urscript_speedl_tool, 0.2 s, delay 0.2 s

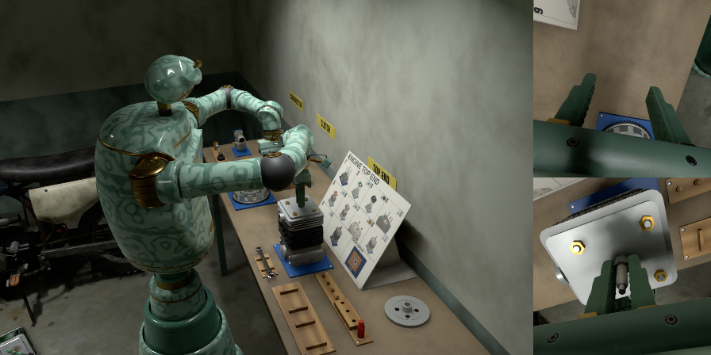R 61 761 1341, 0 100 -1, 16 -1 -99, 15. L -7 770 1581, 7 98 -20, -97 1 -26, 56. Base. Camera 976, -3 45 89, 100 6 0

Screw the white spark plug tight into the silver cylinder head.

speedl(in_tool([0.000, -0.001, 0.005, 0.01, 0.00, 2.24]), a=5) # right
rq_move(233) # right
speedl(in_tool([0.000, 0.000, 0.000, 0.00, 0.00, 0.00]), a=5) # left
rq_move(126) # left
set_base([0.000, 0.000, 0.00])
